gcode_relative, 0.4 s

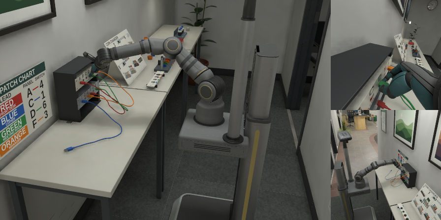R 679 -61 201, 62 1 -79, 1 -100 0, 1, tips 11 30 103, 13 50 105, 6 38 52. Base. Camera -32 1437 797, 19 -88 -44, -98 -22 2

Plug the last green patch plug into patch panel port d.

G91 G1 X-5.6 Y-2.8 Z0.6 A0.0 B0.0 C0.0 S3.8
M100 (thumb) -5.0 -30.3 14.1
M100 (index) -6.1 31.1 16.4
